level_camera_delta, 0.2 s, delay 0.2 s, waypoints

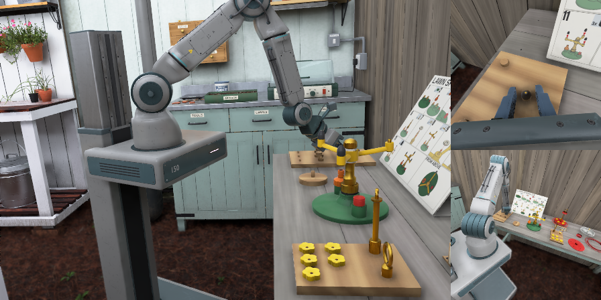R 366 333 1159, 72 65 25, 33 0 -95, 32. Base. Camera 365, -2 25 97, 100 7 0

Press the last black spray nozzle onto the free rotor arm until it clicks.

R500500499500500500468 B500500500
